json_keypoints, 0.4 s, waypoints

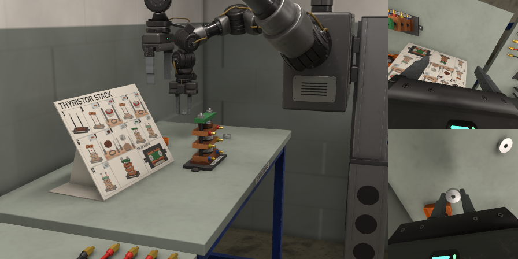R 595 -284 119, 1 0 -100, -100 -9 -1, 32. L 449 311 328, 0 0 -100, 0 100 0, 110. Base. Camera -77 1575 487, 31 -92 -22, -95 -32 0
{"right": {"points": [594.2, -284.9, 238.7, 621.2, -282.1, 118.9, 569.1, -286.7, 118.5]}, "left": {"points": [449.2, 310.4, 447.9, 449.0, 375.5, 327.9, 449.0, 245.5, 327.8]}, "base": [0.0, 0.0, 0.000]}

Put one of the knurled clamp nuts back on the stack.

{"right": {"points": [536.1, -176.5, 322.8, 545.6, -171.1, 202.8, 527.7, -182.1, 202.7]}, "left": {"points": [449.1, 311.2, 448.0, 449.0, 376.2, 327.9, 449.0, 246.2, 328.0]}, "base": [0.1, 0.0, 0.000]}
